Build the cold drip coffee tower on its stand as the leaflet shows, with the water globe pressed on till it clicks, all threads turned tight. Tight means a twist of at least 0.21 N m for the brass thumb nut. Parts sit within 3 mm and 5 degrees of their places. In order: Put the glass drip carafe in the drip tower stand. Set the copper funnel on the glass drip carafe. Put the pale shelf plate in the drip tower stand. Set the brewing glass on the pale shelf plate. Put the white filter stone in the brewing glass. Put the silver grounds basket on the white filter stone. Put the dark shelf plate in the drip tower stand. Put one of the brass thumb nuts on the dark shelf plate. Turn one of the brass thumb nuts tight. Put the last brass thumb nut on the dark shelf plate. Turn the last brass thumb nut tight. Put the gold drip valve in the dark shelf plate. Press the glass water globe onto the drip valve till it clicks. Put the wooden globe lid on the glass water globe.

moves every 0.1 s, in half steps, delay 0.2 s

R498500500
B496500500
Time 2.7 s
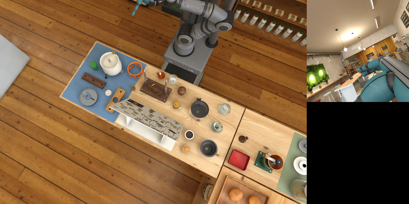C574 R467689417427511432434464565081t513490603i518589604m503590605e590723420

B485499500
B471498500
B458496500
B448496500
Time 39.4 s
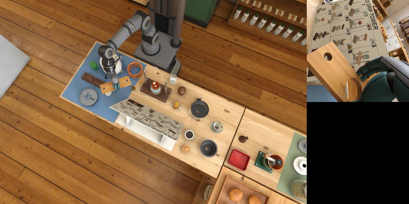C574 R442775355484599496529500404053t513508605i518573605m503573605e479748444

R622430503500552500500
R623440507500552500500
R624454513498552500500
R627466520498552500500
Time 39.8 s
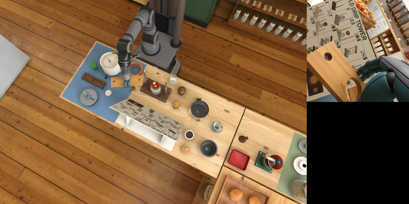C574 R461763355484599500502501400053t513508605i518573605m503573605e486746450

R627482526498552500500
R627494530498550500500
R614506532500546500500
R596510530500538500500
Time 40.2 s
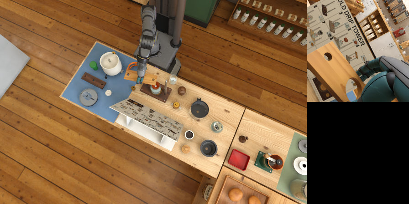C574 R482758359485599504473500404053t513508605i518573605m503573605e490745453

R563510522500526498500
hold
R511502504
hold
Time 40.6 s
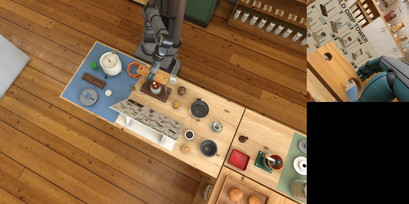C574 R497759363486599507455500411053t513508605i518573605m503573605e492745453

R498500500500500500500
hold
hold
hold
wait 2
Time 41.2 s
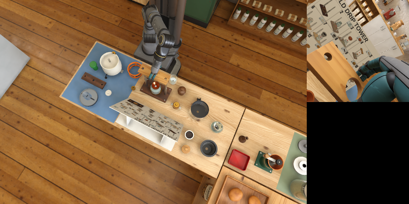C574 R498760363486599507454500411053t513508605i518573605m503573605e492745452

hold
R496500499
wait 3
R506512503t502522497i499485499m500492499
R511524508500500498500
R511534508
R505534505
R500536502
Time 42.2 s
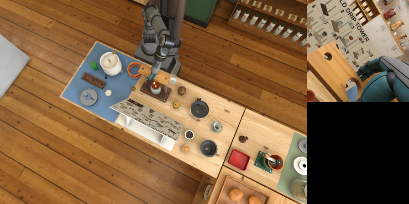C574 R498761364486599507454500411053t513508605i518573605m503573605e492745453

R498534500
R498524500
hold
R498504500
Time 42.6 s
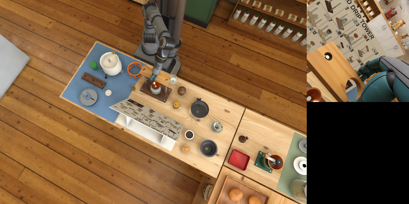C574 R499767364487599507454500411053t513508605i518573605m503573605e492745456

hold
hold
hold
R498506500500498498500
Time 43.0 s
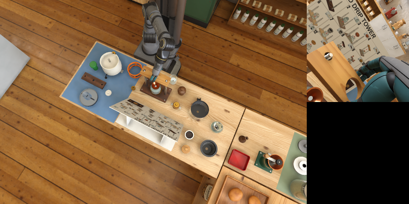C574 R499769364487599507454500411053t513508605i518573605m503573605e492745457

R498514502500496498500
R498526502
R498536502
R498554500
R498570500
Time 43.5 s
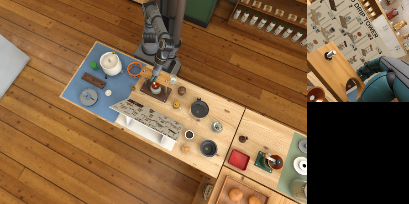C574 R499772365487599507455501411053t513508605i518573605m503573605e492745458

R498584500
R498588500
R498584500
R498578500
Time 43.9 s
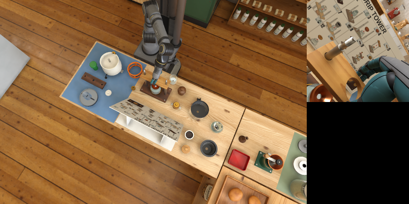C574 R499783364487599507455501411053t513508605i518573605m503573605e492745460

R498564500t500522497m501492499
R498550500
R498530502500500500500
R498516502
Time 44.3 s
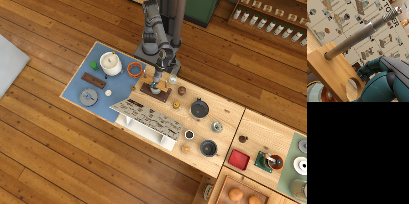C574 R499795364487599507455501411053t513508605i518573605m504573605e492745461

hold
R498502500
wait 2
R498500500t500511499i500493500m500496500
Rt501500500i500500501m500499500
Rt500499500i500501500m500501500
Rt500499500i500501500m500502500
Rt500498500i500502500m500502500
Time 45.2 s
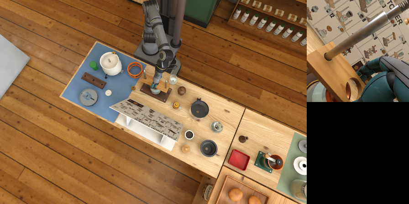C574 R499798365487599507455501411055t513506605i518574606m504574605e492745461

R498496500t500498500i500503500m500503500
R498478500t500492500i500507500m500506500
R500458502t500493500i500505500m500505500
R502448509497504495500
R508450520493508493500
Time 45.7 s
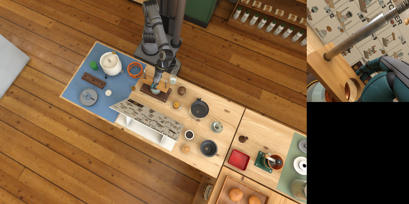C574 R499796365487599507455501411066t513501605i518580606m504579605e493745461

R520454536488514488500
R527456550485516483500
R527462552483516483500
R520466543487514483500
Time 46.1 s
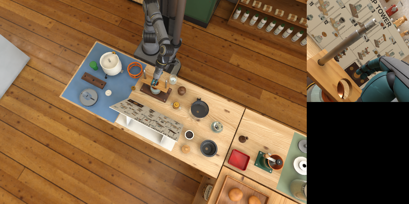C574 R502788368492600503451499413071t513498605i518581606m504581605e493745465

R513478527492510490500
hold
R501496504498502498500
hold
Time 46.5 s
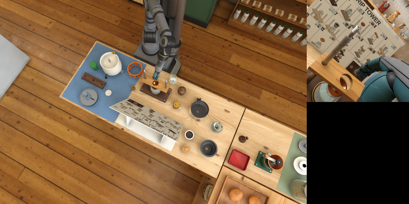C574 R505784374500600496445497417071t513497605i518581606m504581605e493746473

hold
hold
B496501500
B485503500
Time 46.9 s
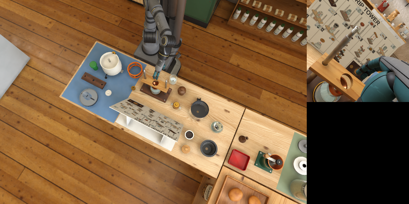C574 R506783375500600496444497417071t513497605i518581606m504581605e493747474

B470506500
B457508501
B448510501
B444511501
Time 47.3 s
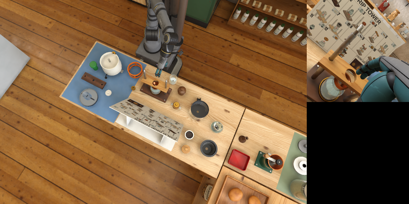C574 R511784381501600496444497417071t513498605i518581606m504581605e497746479

B445511500
B451509500
B463507500
B478504501
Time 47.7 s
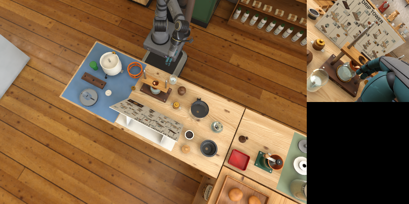C574 R526783400500600496444497417071t513498605i518581606m504581605e512747497

hold
hold
hold
hold
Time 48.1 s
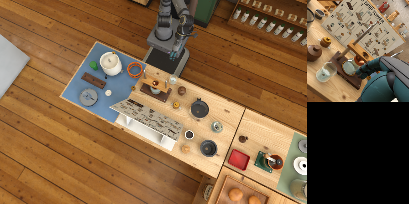C574 R531783406500600496445497417071t513498605i518581606m504581605e518746506

hold
hold
R494514489497504495500
R490530478492510490500
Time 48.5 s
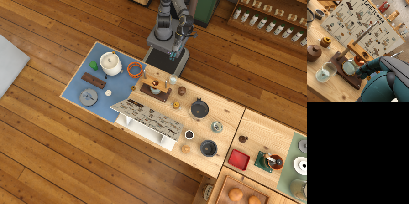C574 R531783406500600496445497417071t513498605i518581606m504581605e518747506

R488546467485518483500
R487554463480522478500
R485556462477526473500
R485556462475526473500
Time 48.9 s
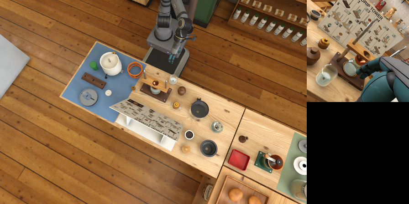C574 R530788403506599491439496421071t513498605i518581606m504581605e518746505

R486550467473528470500
R487544473473528470500
R488536477475528471500
R491530482475526473500
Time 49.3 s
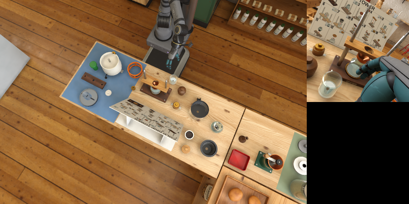C574 R528797396518595475428496431071t513498605i518581606m504581605e519746504

R492524486478524477500
R494520491483520481500
R495512493488512488500
hold
